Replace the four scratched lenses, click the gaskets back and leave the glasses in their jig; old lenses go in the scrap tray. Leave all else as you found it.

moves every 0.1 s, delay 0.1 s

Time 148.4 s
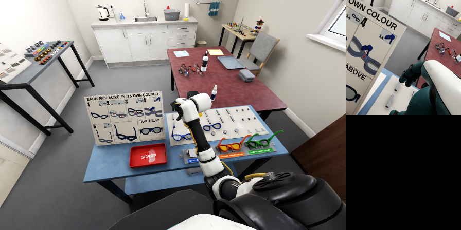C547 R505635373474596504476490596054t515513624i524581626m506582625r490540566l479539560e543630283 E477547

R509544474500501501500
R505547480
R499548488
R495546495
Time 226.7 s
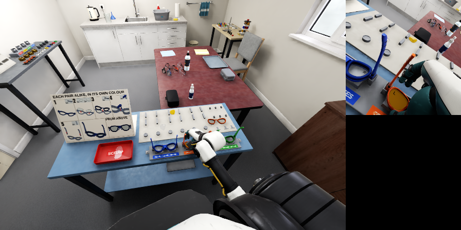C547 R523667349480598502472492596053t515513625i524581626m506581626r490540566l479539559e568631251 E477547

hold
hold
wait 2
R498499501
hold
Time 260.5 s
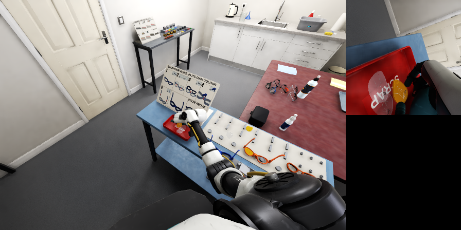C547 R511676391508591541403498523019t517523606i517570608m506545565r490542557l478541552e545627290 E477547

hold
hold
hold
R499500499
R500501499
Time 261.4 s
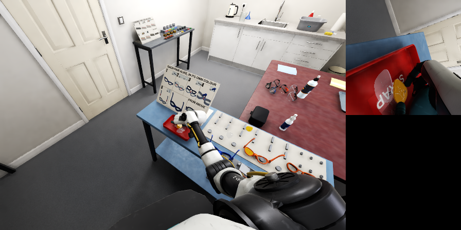C547 R511679391507591542403498523019t517523606i517570608m506545565r490542557l478541552e545627290 E477547

R499498499
hold
hold
R500498499
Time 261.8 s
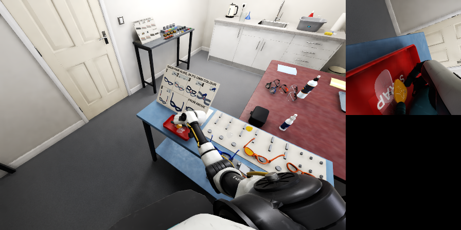C547 R511679391508591541403498523019t517524606i517570608m506545565r490542557l478541552e544627291 E477547

hold
hold
Rt499502499i500497499
Rt500501500i500499500
Rt500498500i500502500
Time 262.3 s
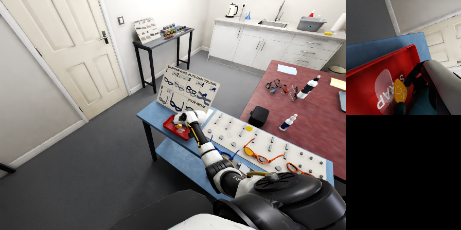C547 R511679391507591542403498523019t517524606i517570608m506545565r490542557l478541552e545627290 E477547

Rt500496501i500504500
Rt499494500i499506500m500500501r500500501l500500501
Ri499505500m500499505r500499504l500500503
Rt499496500m500499507l501498505
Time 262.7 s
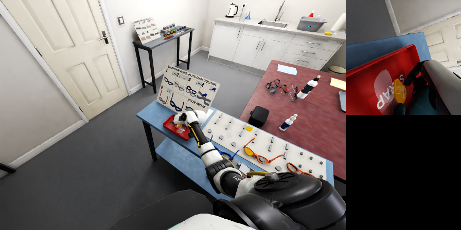C547 R511678391507591542403497523022t516521606i517573608m506545565r490542557l478541552e545627290 E477547

Rt500499500m500499507
Rr500500502l500499502
Rm500500502r500500502l500500502
Rm500500501r500500502l500499502
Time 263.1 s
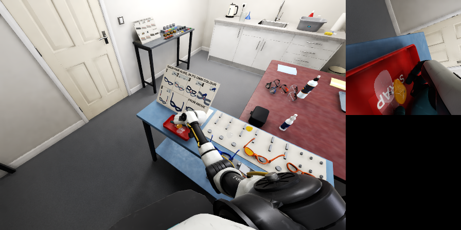C547 R511679391507591542403498523028t515517606i516576608m506543572r490541561l479540556e545627290 E477547

Rr500500502l501499502
Rr500500502
Rl500500501
R499492499
R499484499r500499501
R500477498501500501500
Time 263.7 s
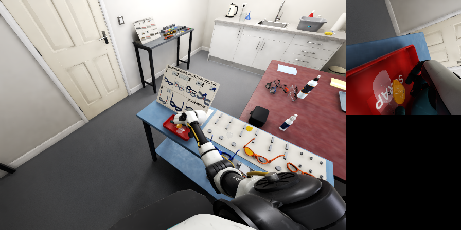C547 R511677391507591542403497523027t516517606i516576608m506543574r490541565l478539559e545627290 E477547

R500474498501501501500r500499501
R499469496498504503500
R498461494496508505500
R498453491494512507500
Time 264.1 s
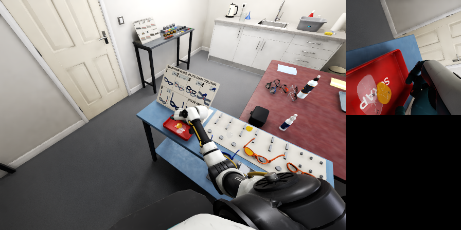C547 R511668391507591541403496525027t516517606i516576608m506543574r490540566l478539559e547627290 E477547

R498447489493515508500
R498444488493516509500
R498446488493515509500
R498456491494513507500
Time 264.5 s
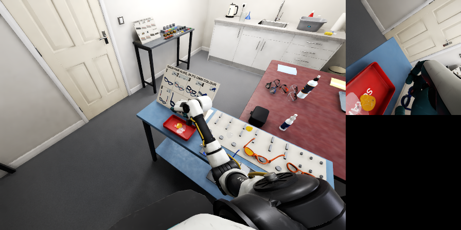C547 R510646386503595531412488546027t516517606i516576608m506543574r490540566l478539559e550627289 E477547

R499467494495509505500
R498481496497505503500
R499491497
hold
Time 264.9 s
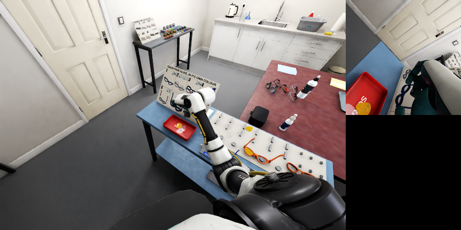C547 R510635384500597525419485556027t516517606i516577608m506543574r490540566l478539559e551626292 E477547

hold
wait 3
Rt501497505i500504507m500500507
Rt502489514i502515516m499505526
Rt501480516i503523515m499530545
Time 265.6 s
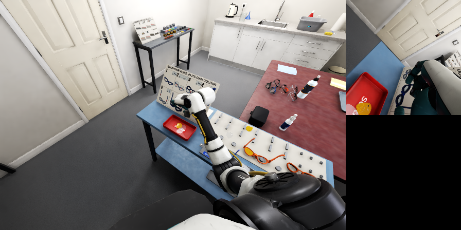C547 R510635384500597525419485556031t516516609i516580613m506543578r490540566l478539559e551626291 E477547

Rt498475511i506520509m500552542
Rt499482503i506513501m501552523
R499498499t499491500m502536506
Rt499497500m501517500
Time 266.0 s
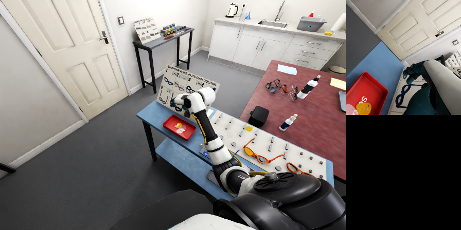C547 R510635384500597525419485556090t516491624i521603625m505589625r490540566l478539559e551626291 E477547

Rt499499500i501501500
Rt500502501i501497501m500498500
R499497499t500514501i500485501m500489500
R499496499t500512501i500486501m500489500
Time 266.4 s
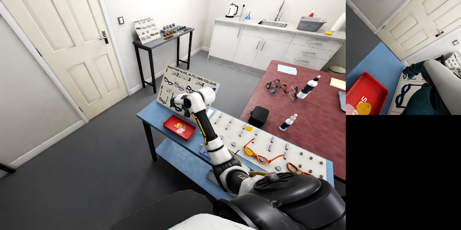C547 R510635384500597525419485556096t515490624i524604625m506604626r490540566l478539559e551626292 E477547

Rt500512500i500489500m500489500
R500497499t500511500i500489500m500488500
Rt500511500i500490500m500488500
Rt500506500i500496500m500495500
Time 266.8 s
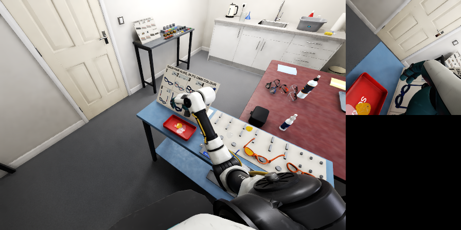C547 R510634384500597525419485556065t515507625i523585626m506588626r490540566l478539559e551625292 E477547

Rt500499500
Rt500505500i500497500m500497500r500500499
Rt500501500i500499500m500498500r500501500 B501500496
Rt500509499i500496499m500495499r500500499l501500499 B504499486
Rt499500500i500500499m500499500r500500501l501500500 B507498474
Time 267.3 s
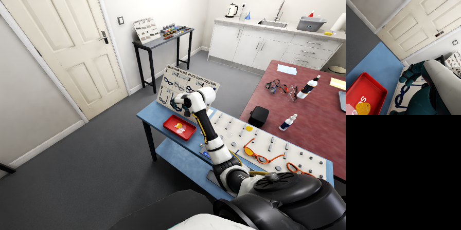C547 R510634384500597525419485556054t515513625i524581626m506582626r490540565l478539559e551625292 E477547

Rt500499500 B510498464
Ri500501500 B513497453
B515496444
B517495436
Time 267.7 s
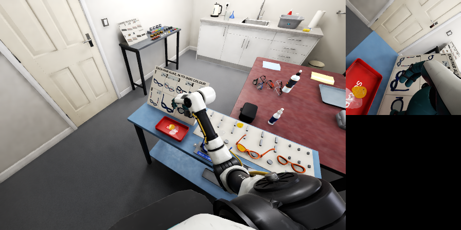C547 R510634384500597526419485556053t515513624i524581625m506581626r490540566l479539559e552625292 E477547

B519495430
B521494425
B522494420
B522494420
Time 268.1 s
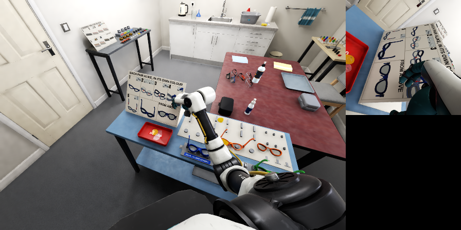C547 R510634384500597525419485556054t515513624i524581625m506581626r490540566l479539559e553625292 E477547

B521494420
B521494422
B520495427
R499498498 B518495433
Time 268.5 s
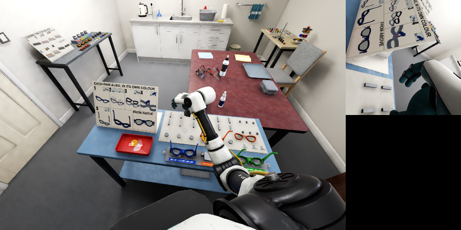C547 R510634384500597525419485556054t515513624i524581625m506581626r490540566l479539559e552625292 E477547

B516495440
B514496448
B512497458
B508498469
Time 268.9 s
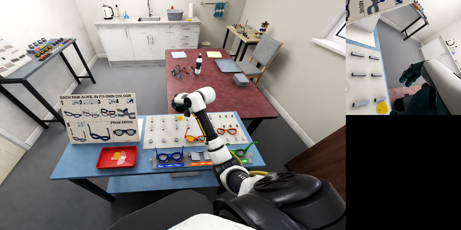C547 R510634384500597525419485556054t515513624i524581625m506581626r490540566l479539559e551625292 E477547

B505499481
B502500491
hold
hold
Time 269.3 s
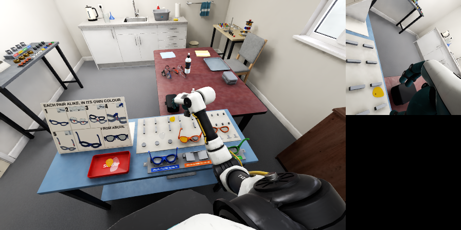C547 R510634384500597525419485556054t515513624i524581625m506581626r490540566l479539559e551625291 E477547

hold
hold
R501503495499503502500
R503507491497507504500
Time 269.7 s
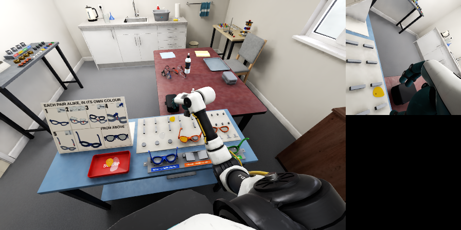C547 R510634384500597525419485556054t515513624i524581625m506581626r490540566l479539559e551625292 E477547

R505513485495511506500
R506515482494513507500
R507519479493515508500
R507519479492516509500
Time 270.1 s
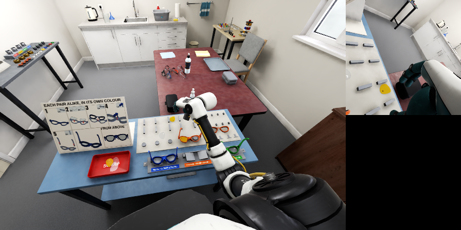C547 R512638380496598521426483565054t515513624i524581625m506581626r490540566l479539559e555628286 E477547

R507520480492516509500
R507520480493515509500
R507521480493515508500
R507520479492516508500
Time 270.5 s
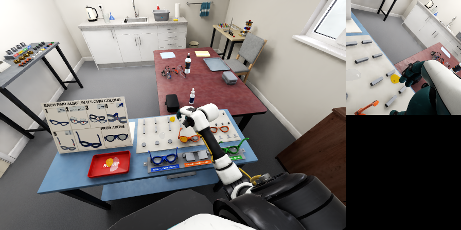C547 R515648371487598511447483583054t515513624i524581625m506581626r490540566l479539559e560631275 E477547

R507519480493516508500
R506521481493515508500
R504524485494512507500
R502527489496508505500
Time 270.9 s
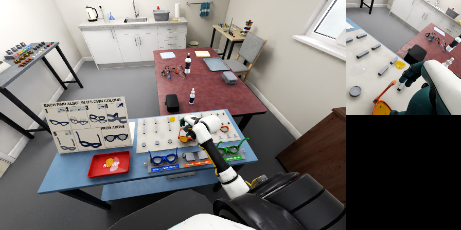C547 R518656363477597505468488594054t515513624i524581625m506581626r490540566l479539559e563632265 E477547

R499526494498504503500
R497522498499502501500
R497512500
R498504500
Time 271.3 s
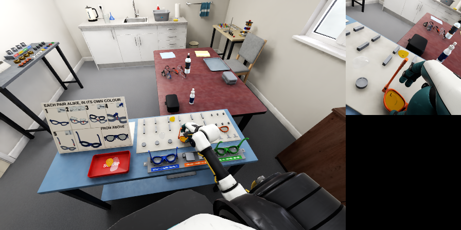C547 R518665360472596503476490597054t515512624i524581625m506581626r490540566l479539559e562633260 E477547

hold
R499499499
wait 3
R499499501
hold
hold
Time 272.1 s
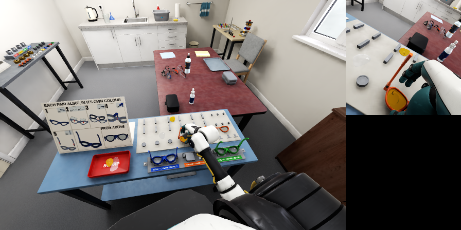C547 R517668360473596503476490597054t515512624i524581625m506581626r490540566l479539559e561633259 E477547

hold
R496504499500501500500
R493510498500503500500
R494512498
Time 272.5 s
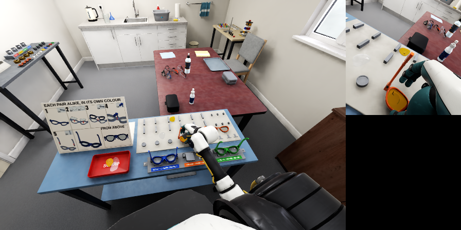C547 R517669360472596503477490597054t515512624i524581625m506581626r490540566l479539559e560634259 E477547

R497510499
R499505500
hold
hold
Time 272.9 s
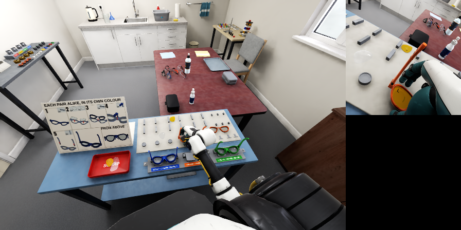C547 R516673360473596504479490597054t515512624i524581625m506581626r490540566l479539559e557635258 E477547

hold
Rt500505500i500495501m500495500
hold
Rt500505500i500495500m500495500
Rt500504500i500494500m500494500
